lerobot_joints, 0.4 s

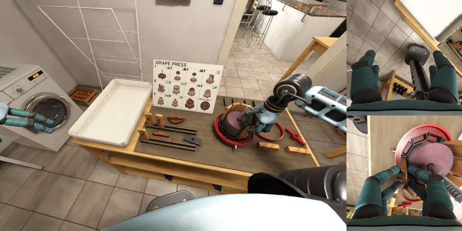R joints 98 109 -100 128 -94 89 -152, 311 -434 1020, 1 -1 -100, 99 -16 1, 15, tips 19 -16 131, 19 15 131, -19 16 131, -19 -14 131. L joints 104 82 -84 111 -81 107 -44, 401 379 1151, 0 0 -100, 27 -96 0, 112, tips 19 66 131, 19 -66 131, -19 -66 131, -19 66 131. Torso joints 768. Base. Camera 125 -19 1462, 60 -15 -79, -25 -97 0
{"right_j1.pos": 98.5, "right_j2.pos": 108.7, "right_j3.pos": -100.0, "right_j4.pos": 127.6, "right_j5.pos": -94.1, "right_j6.pos": 89.5, "right_j7.pos": -151.8, "right_grip.pos": 13, "right_thumb_x.pos": 19.0, "right_thumb_y.pos": -15.8, "right_thumb_z.pos": 130.6, "right_index_x.pos": 18.6, "right_index_y.pos": 15.0, "right_index_z.pos": 131.1, "right_middle_x.pos": -18.6, "right_middle_y.pos": 16.0, "right_middle_z.pos": 131.1, "right_ring_x.pos": -18.6, "right_ring_y.pos": -14.2, "right_ring_z.pos": 131.3, "left_j1.pos": 103.8, "left_j2.pos": 81.5, "left_j3.pos": -83.9, "left_j4.pos": 110.7, "left_j5.pos": -81.0, "left_j6.pos": 107.4, "left_j7.pos": -43.8, "left_grip.pos": 100, "left_thumb_x.pos": 18.6, "left_thumb_y.pos": 66.1, "left_thumb_z.pos": 131.0, "left_index_x.pos": 18.6, "left_index_y.pos": -66.1, "left_index_z.pos": 131.0, "left_middle_x.pos": -18.6, "left_middle_y.pos": -66.1, "left_middle_z.pos": 131.0, "left_ring_x.pos": -18.6, "left_ring_y.pos": 66.1, "left_ring_z.pos": 131.0, "t1.pos": 768.1, "forward.pos": 0.0, "left.pos": 0.0, "turn_left.pos": 0.0}

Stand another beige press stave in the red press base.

{"right_j1.pos": 102.4, "right_j2.pos": 92.2, "right_j3.pos": -95.3, "right_j4.pos": 128.0, "right_j5.pos": -86.5, "right_j6.pos": 95.8, "right_j7.pos": -132.0, "right_grip.pos": 22, "right_thumb_x.pos": 19.0, "right_thumb_y.pos": -21.6, "right_thumb_z.pos": 131.1, "right_index_x.pos": 18.6, "right_index_y.pos": 20.7, "right_index_z.pos": 131.2, "right_middle_x.pos": -18.6, "right_middle_y.pos": 20.7, "right_middle_z.pos": 131.2, "right_ring_x.pos": -18.6, "right_ring_y.pos": -20.6, "right_ring_z.pos": 131.4, "left_j1.pos": 103.8, "left_j2.pos": 81.4, "left_j3.pos": -83.9, "left_j4.pos": 110.4, "left_j5.pos": -81.0, "left_j6.pos": 107.4, "left_j7.pos": -43.9, "left_grip.pos": 100, "left_thumb_x.pos": 18.6, "left_thumb_y.pos": 66.1, "left_thumb_z.pos": 131.0, "left_index_x.pos": 18.6, "left_index_y.pos": -66.1, "left_index_z.pos": 131.0, "left_middle_x.pos": -18.6, "left_middle_y.pos": -66.1, "left_middle_z.pos": 131.0, "left_ring_x.pos": -18.6, "left_ring_y.pos": 66.1, "left_ring_z.pos": 131.0, "t1.pos": 767.5, "forward.pos": 0.1, "left.pos": 0.1, "turn_left.pos": 0.0}
